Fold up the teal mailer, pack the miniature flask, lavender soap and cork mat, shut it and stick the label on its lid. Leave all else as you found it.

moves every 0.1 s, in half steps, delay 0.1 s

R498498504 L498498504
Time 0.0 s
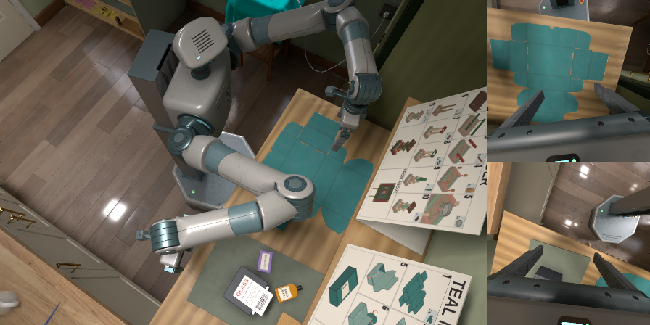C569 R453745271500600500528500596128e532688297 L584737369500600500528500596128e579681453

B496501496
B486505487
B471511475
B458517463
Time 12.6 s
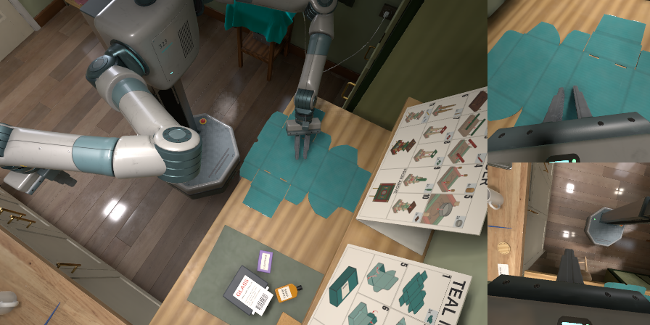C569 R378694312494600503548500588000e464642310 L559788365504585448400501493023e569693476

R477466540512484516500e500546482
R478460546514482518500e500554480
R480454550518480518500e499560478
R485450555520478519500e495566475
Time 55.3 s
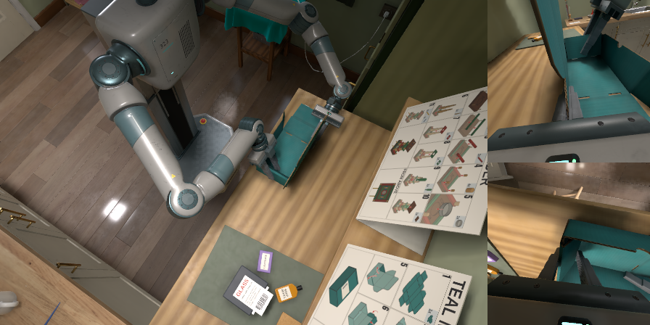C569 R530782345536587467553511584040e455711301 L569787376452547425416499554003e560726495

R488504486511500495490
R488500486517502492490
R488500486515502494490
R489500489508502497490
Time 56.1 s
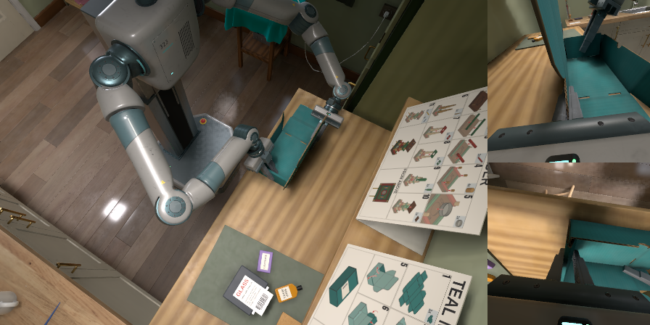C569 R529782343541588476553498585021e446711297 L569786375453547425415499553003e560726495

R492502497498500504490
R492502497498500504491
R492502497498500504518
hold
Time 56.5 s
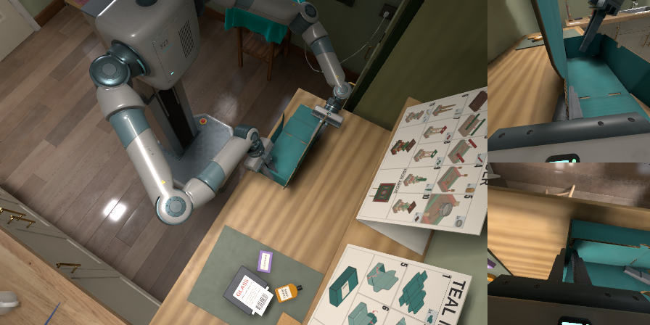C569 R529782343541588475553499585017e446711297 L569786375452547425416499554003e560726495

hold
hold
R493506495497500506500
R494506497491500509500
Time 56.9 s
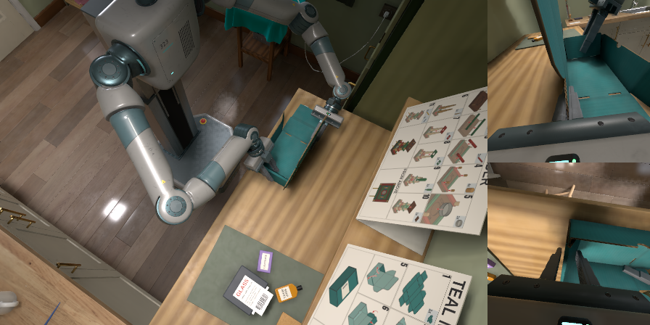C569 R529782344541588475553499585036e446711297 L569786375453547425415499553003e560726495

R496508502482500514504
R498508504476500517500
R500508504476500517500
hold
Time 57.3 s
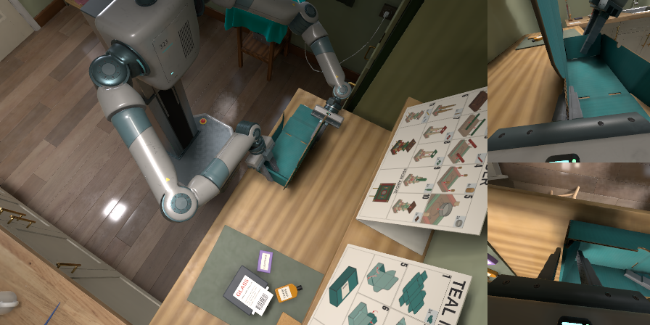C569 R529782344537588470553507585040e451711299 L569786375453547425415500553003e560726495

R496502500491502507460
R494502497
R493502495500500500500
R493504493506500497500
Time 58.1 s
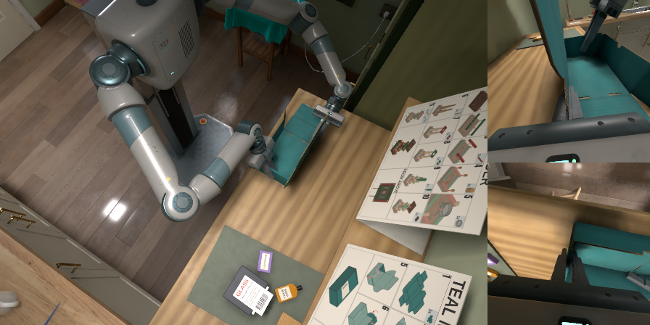C569 R529782344539588473553503585009e447711297 L570787376453546425415500553003e560726495

hold
hold
hold
hold
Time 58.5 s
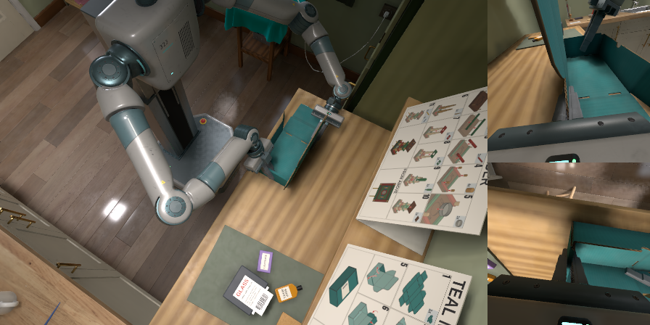C569 R528783343540588475553500585008e446711297 L569786375453547425415500553003e560726495

R496496500500500500500
hold
R498500500
R498508502498500502500
R500516504
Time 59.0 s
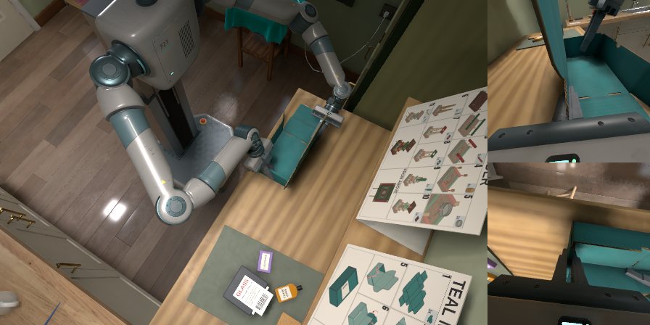C569 R528783343540588475553500585008e446711297 L569786375453547425415500553003e560726495

R498522504496500503500
R500530504494500503500
R500538504491500505500
R500544504
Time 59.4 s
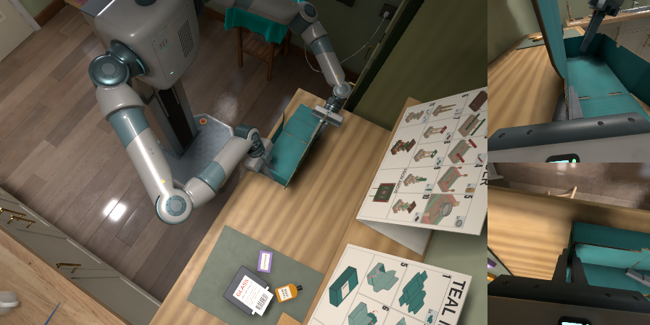C569 R529783343540588474553501585008e447711297 L569787376453547425415500553003e560726495

hold
R498542504493502507500
hold
hold
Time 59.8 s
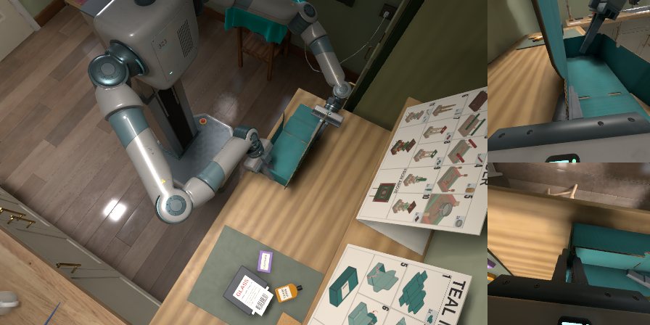C569 R529784343541587473553501585009e446713297 L569787376453547425415500553003e560726495

hold
R497534506491502511500
R497540506488502513500
R497544506484502514500
R497544506484502514500
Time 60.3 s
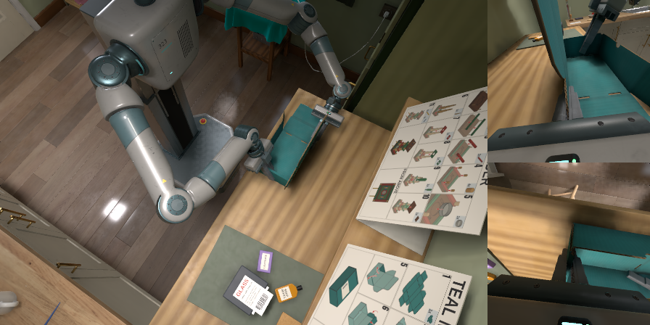C569 R529785343540587473553503585009e447713298 L570787376453547425415500553003e560726495

R498540504484504514500
R498536504484504512500
hold
hold
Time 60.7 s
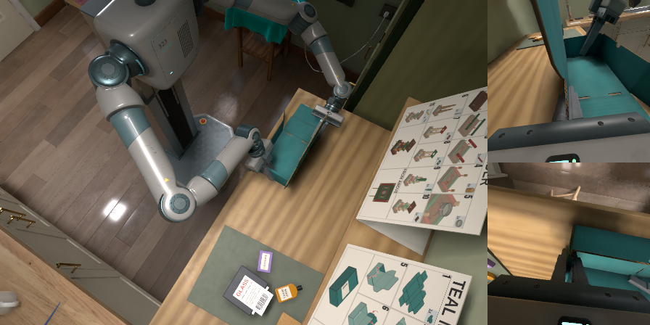C569 R529786343539588471552505585011e449713299 L570787376453547425415500553003e560726495

hold
R495518505500504504500
R495504507510504497500 L496498498500500500519
R495502505510504497500
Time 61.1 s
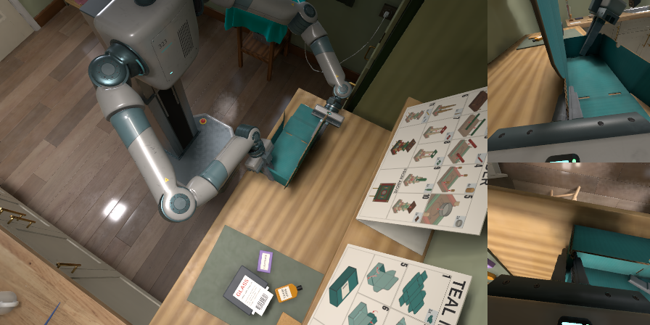C569 R529786343539588472552503585010e449713299 L570787376453547425415500553005e560726495

R494500503
R496500503
R494500499 L498496502500500498500
R482500480 L498490502
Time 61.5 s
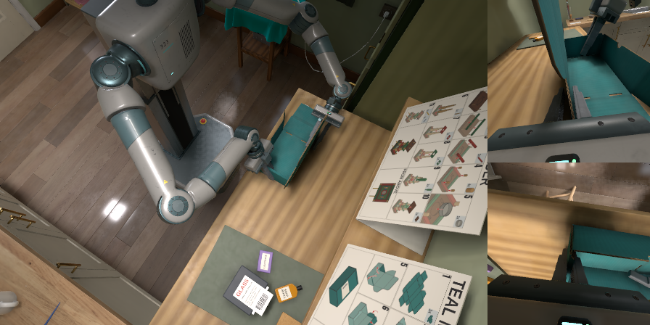C569 R529786344540588474554500584008e447714298 L570787376453546425415500553022e560726496

R469500458 L500484502
R457500438 L500480502
R452500430 L498478500500502500503
R452500428 L498478500
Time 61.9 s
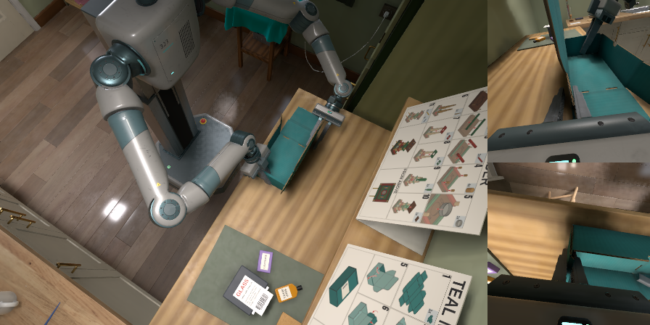C569 R523786336540588475553500585008e438712293 L570784376453547425415500553024e561724496

R456500430 L500480502
R468500450 L500484502
hold
R491500491
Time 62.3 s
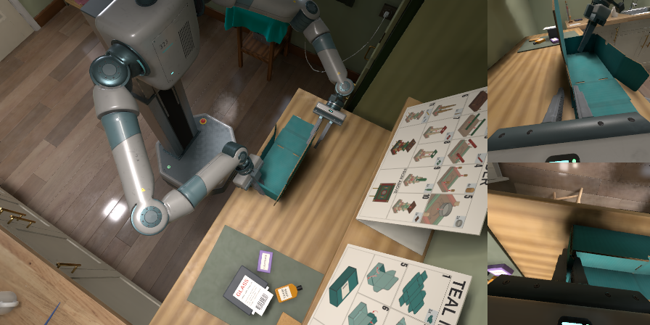C569 R518786327540588475553500585008e429709289 L570781376453547425416500554025e562723497

hold
hold
hold
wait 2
L498498500
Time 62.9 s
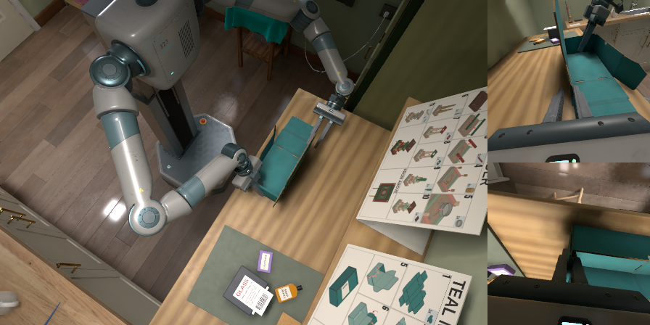C569 R518786327540588475553500585008e428709289 L570781376453547425416500554025e562723497

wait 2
L523502525502486498503
L547506544502472498507
L563512532504464497500
L557514493504464498508
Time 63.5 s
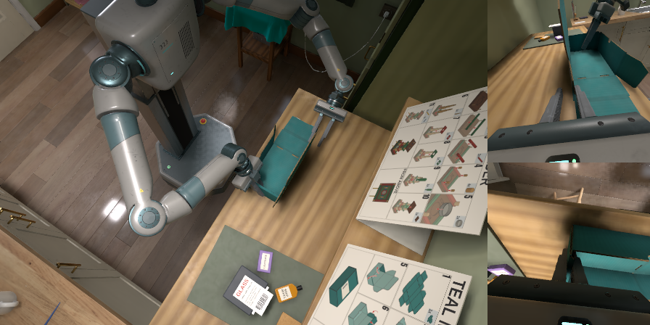C569 R518786327540588474553500585008e428709289 L574782379459548422411500547032e561723500

L523510440504480498500
L482508413502496498509
L438502428498516500500
L410500463494528503500e493518455
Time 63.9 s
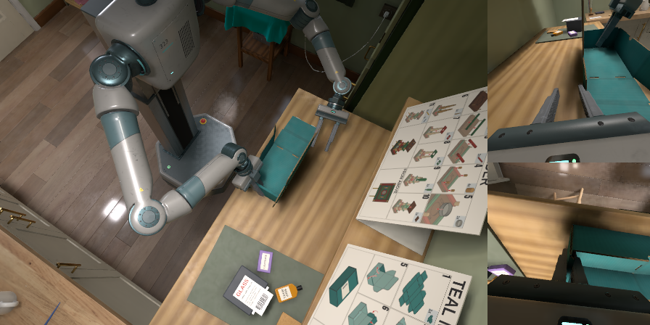C569 R518786327540588474554500584008e428709289 L578784371467550419407500537049e562723499

L402498480489530505500
L400496474485528506496
L410496447485520508500
L424498428485510510500
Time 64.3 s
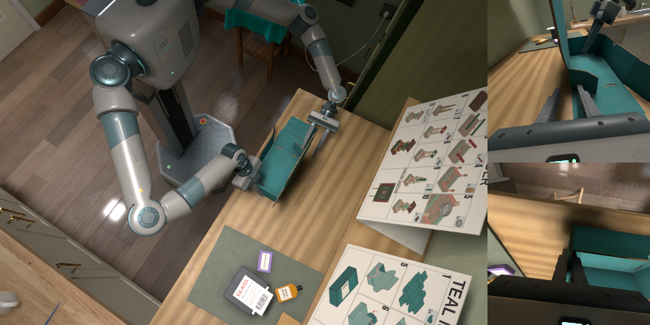C569 R518786327540588475553500585008e428709289 L562784365453543423415500552044e560728491

L452498432489504509500
L476498447
L495496471
hold
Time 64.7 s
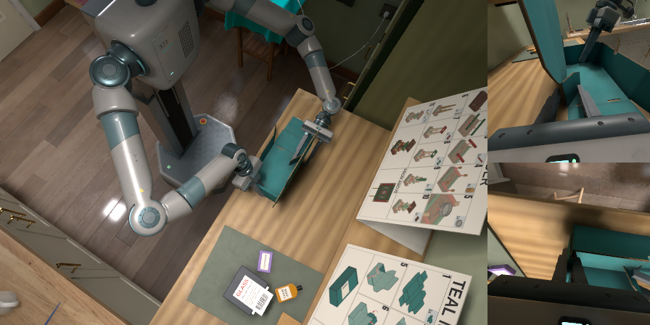C569 R518786326540588474554500584008e428709289 L556784356450538422416500554044e557732483

L500498496
L500498500500500498460
L500498500500500498460
L500498502500500500473
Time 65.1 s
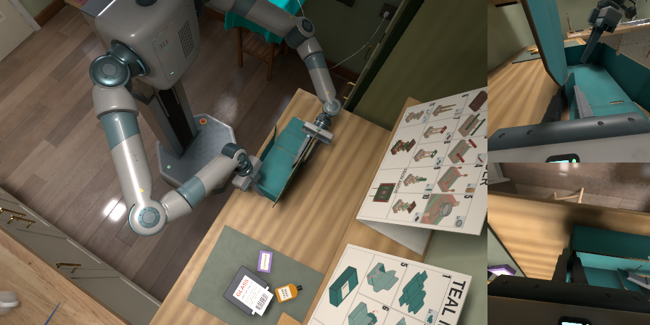C569 R518786326540588474554500584008e428709289 L556784355450538422416500554012e557732483

hold
L500498500500498500518
hold
hold
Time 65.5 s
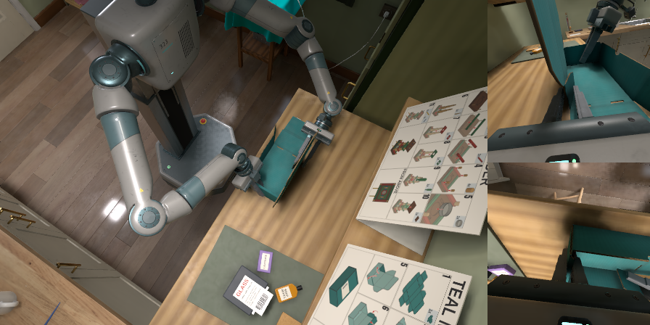C569 R518786326540588474554500584008e428709289 L556784355450538422416500554026e557732482

hold
L501498508
L515498542504498497500
L532498582511498491504
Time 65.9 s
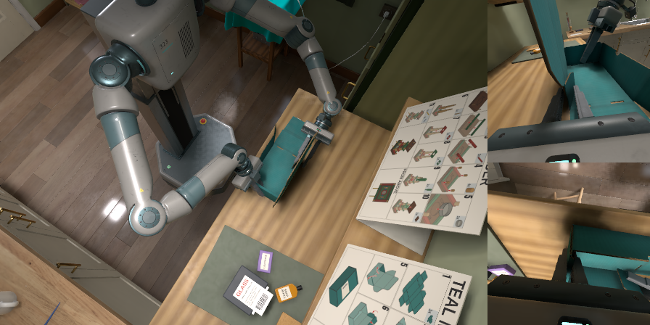C569 R518786326540588474554500584008e428709289 L556784356450538422416500554026e557732483

L546498618518500488500e528446586
L544496632520500486500
L514494635517500490500
L474490634513500494504
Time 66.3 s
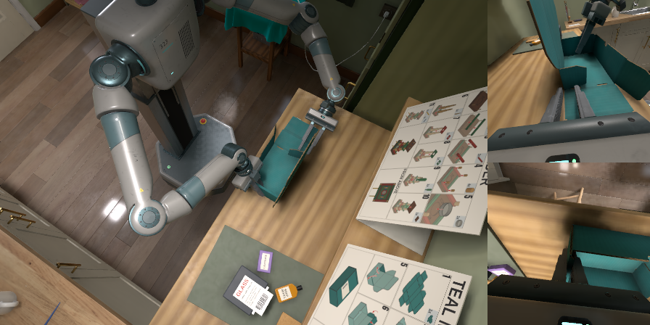C569 R518786327540588474554500584008e428709289 L563784375454549426415501553030e561723499

L438490629509502495500
L419488623506502497500
L400492611
R498500502 L387494599e475472604
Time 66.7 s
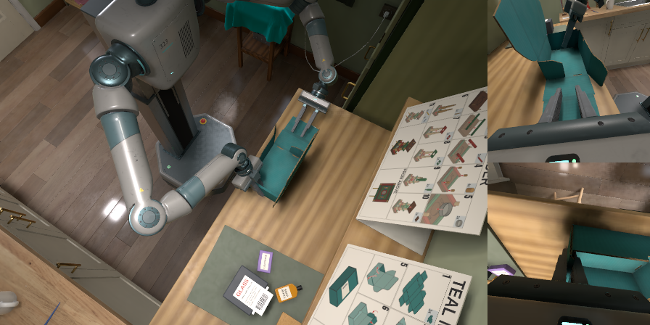C569 R518786327540588474554500584008e428709289 L553782395455553428415501553034e560717520

L376498590
L373498585
L373498581
L375498569
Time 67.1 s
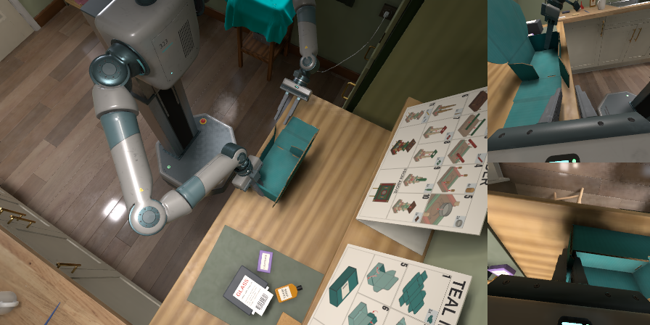C569 R518786327540588474554500584008e428709289 L534783409455553428415500553034e555713535

L386498526
L398498478e518496468
L412498425e545498409
L429498401500500500504
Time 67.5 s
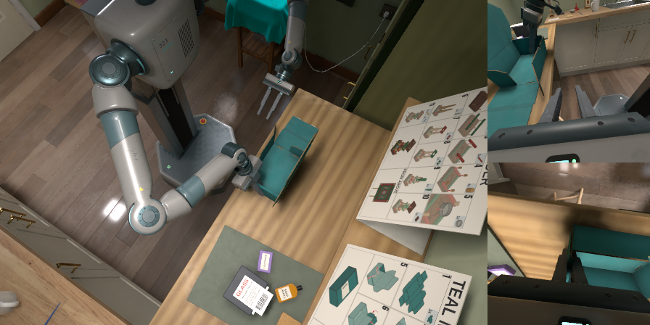C569 R518786327540588474554500584008e428709289 L519783411455553428415500553034e554712538

L479500421
L533502460500500500508
L577502493
L594502503500500500508
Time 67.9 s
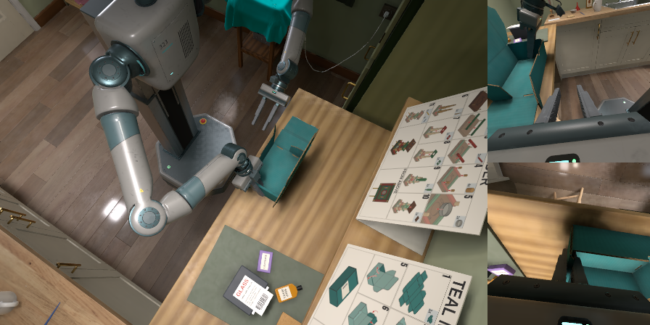C569 R518786327540588474553500585008e428709289 L518783400455553429415500553042e559713525

L594500487
L587500464500500500509
L566500437
L544498419
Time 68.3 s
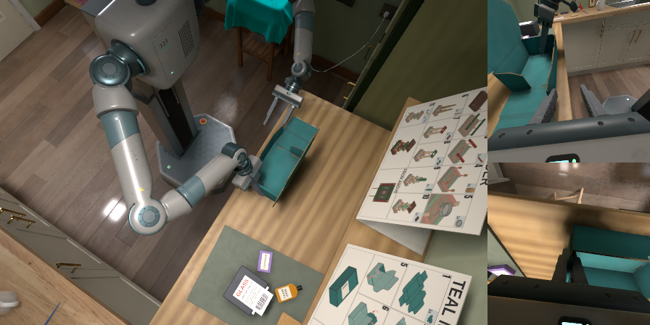C569 R518786327540588474554500584008e428709289 L531783397454553429416500554059e558716525

L511498409e521510410
L483498407500498500495e521504408
L454498412e521498410
L439498422e518494416
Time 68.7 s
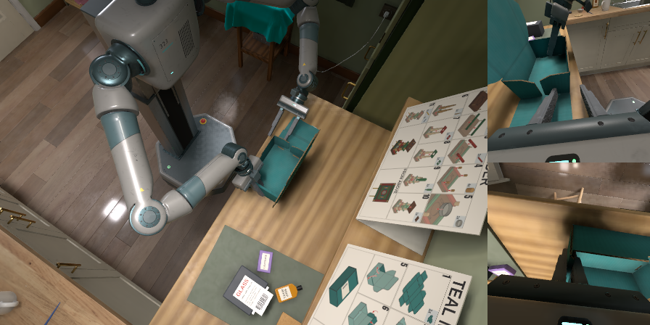C569 R518786327540588474554500584008e429709289 L533784383454553429416499554054e561718513

L445494439498500498500
L463490457
hold
L493494491
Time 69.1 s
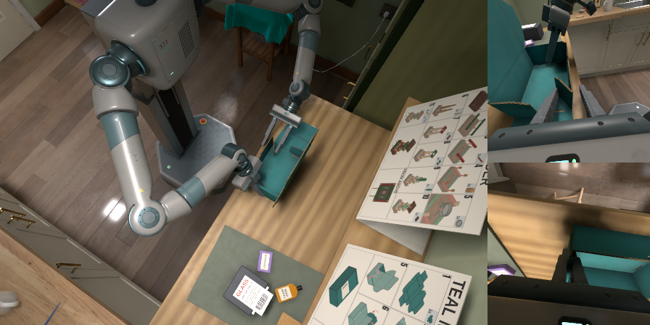C569 R518786326540588474554500584008e428709289 L526783373455553428415500553054e564717502

L496496498
L498496500500500500460
L498498500500500500460
L498498502500500500460
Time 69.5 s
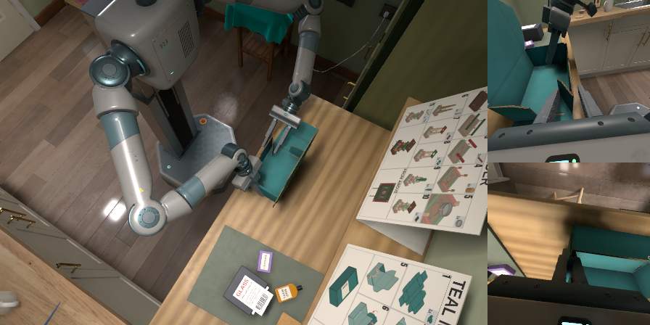C569 R518786327540588474554500584008e428709289 L525782373455553428415500553031e564716500

L498498502500500500484
hold
hold
L494502501503504504516
